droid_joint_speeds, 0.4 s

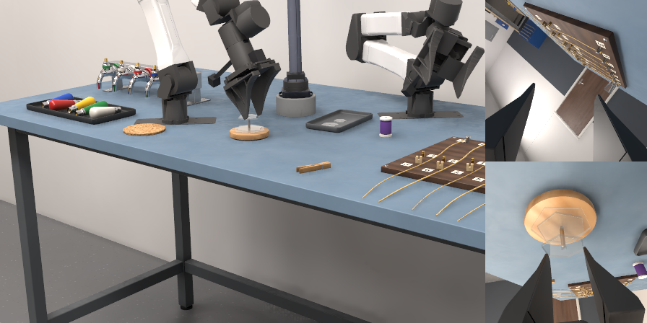R joints 48 -22 139 32 90 0, 227 -113 56, 34 37 -87, -74 67 0, 43. L joints -25 -83 167 26 64 17, 268 304 110, 95 -3 -30, -10 91 -41, 75. Camera 1998 -108 461, -96 -1 -28, -1 100 -3

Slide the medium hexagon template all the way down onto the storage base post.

[0.00, 0.03, 0.03, -0.05, 0.00, 0.00, 0.48, 0.00, 0.00, 0.00, 0.00, 0.00, 0.00, 0.00]
